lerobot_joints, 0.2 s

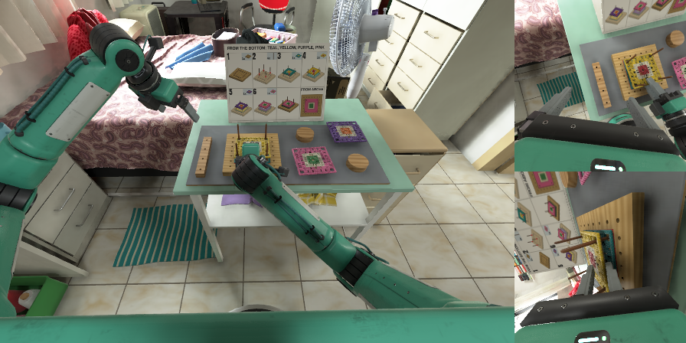R joints 30 4 -48 107 -18 -85 -44, 634 11 62, 85 0 -53, -53 0 -85, 23. L joints 67 41 -46 105 67 -98 -155, 648 215 221, 39 -19 -90, -43 -90 1, 108. Torso joints 530. Base. Camera 133 0 558, 65 -1 -76, -2 -100 0
{"right_j1.pos": 29.9, "right_j2.pos": 3.8, "right_j3.pos": -47.6, "right_j4.pos": 107.5, "right_j5.pos": -18.0, "right_j6.pos": -85.1, "right_j7.pos": -43.7, "right_grip.pos": 21, "left_j1.pos": 67.4, "left_j2.pos": 41.0, "left_j3.pos": -46.2, "left_j4.pos": 105.4, "left_j5.pos": 67.0, "left_j6.pos": -98.1, "left_j7.pos": -154.9, "left_grip.pos": 98, "t1.pos": 530.2, "forward.pos": 0.0, "left.pos": 0.0, "turn_left.pos": 0.0}

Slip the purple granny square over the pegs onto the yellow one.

{"right_j1.pos": 29.9, "right_j2.pos": 3.1, "right_j3.pos": -47.0, "right_j4.pos": 108.6, "right_j5.pos": -16.0, "right_j6.pos": -88.6, "right_j7.pos": -45.0, "right_grip.pos": 21, "left_j1.pos": 67.4, "left_j2.pos": 41.0, "left_j3.pos": -46.2, "left_j4.pos": 105.4, "left_j5.pos": 67.0, "left_j6.pos": -98.1, "left_j7.pos": -154.9, "left_grip.pos": 98, "t1.pos": 530.1, "forward.pos": 0.0, "left.pos": 0.0, "turn_left.pos": 0.0}
